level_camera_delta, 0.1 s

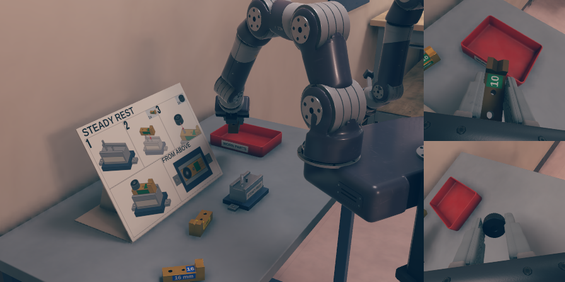R 380 601 1554, -40 59 70, 91 31 26, 31. L 67 604 1534, 10 67 73, 99 -1 -13, 30. Base. Camera 756, 0 40 91, 100 0 0

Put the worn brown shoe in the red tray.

R500500500500500500469 L495497531501491500470 B500500500
